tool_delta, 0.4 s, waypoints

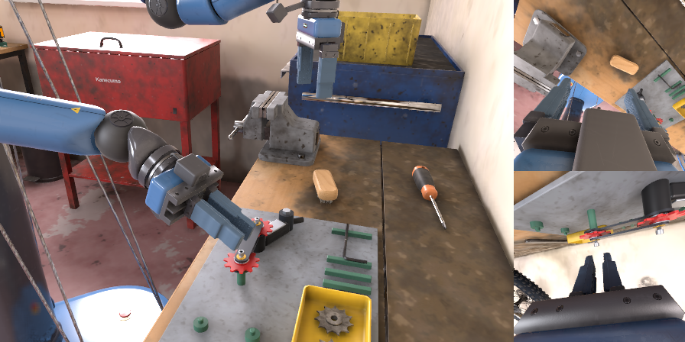R -18 310 443, 77 39 -49, 54 0 84, 17. L 113 200 783, 0 100 0, 25 0 -97, 94. Base. Camera 1202, 1 45 90, 100 -2 0

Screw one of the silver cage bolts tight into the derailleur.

R496500500497549491500 L500500500 B500500500
